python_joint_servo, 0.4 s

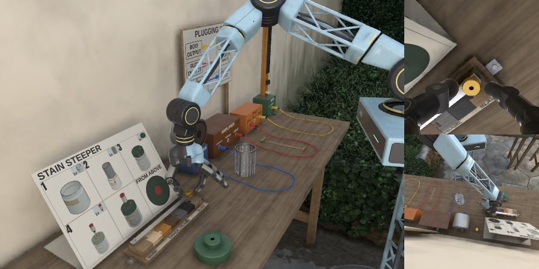R joints 20 63 45 98 -60 47 -150, 731 142 64, -1 0 -100, -91 -42 1, 33, tips 0 -29 176, 30 125 157, 0 27 178, -30 125 157. Torso joints 650. Camera 452 1069 690, 21 -89 -40, -97 -22 -3
arm.servo_j([0.342, 1.097, 0.791, 1.714, -1.046, 0.821, -2.614])
arm.gripper.move(0.033)
arm.move_thumb(0.000, -0.029, 0.176)
arm.move_index(0.030, 0.125, 0.157)
arm.move_middle(0.000, 0.027, 0.178)
arm.move_ring(-0.030, 0.125, 0.157)
torso.move(0.650)

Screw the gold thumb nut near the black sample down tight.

arm.servo_j([0.335, 1.101, 0.785, 1.711, -1.048, 0.825, -2.610])
arm.move_thumb(0.000, -0.030, 0.176)
arm.move_ring(-0.030, 0.124, 0.156)
